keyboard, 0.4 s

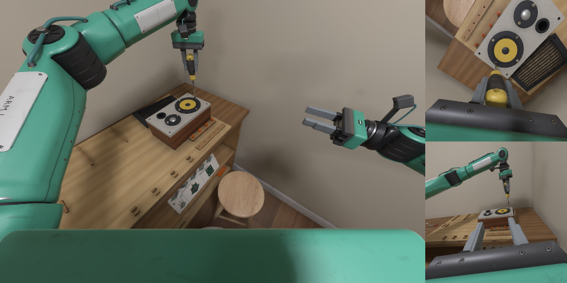R 280 271 318, -87 0 50, 50 0 87, 48. L -90 263 622, 0 100 0, -99 0 16, 33. Base. Head 0 50. Camera 539, 0 77 63, 100 0 0

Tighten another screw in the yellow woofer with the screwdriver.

L> r4 s2 q34 x33
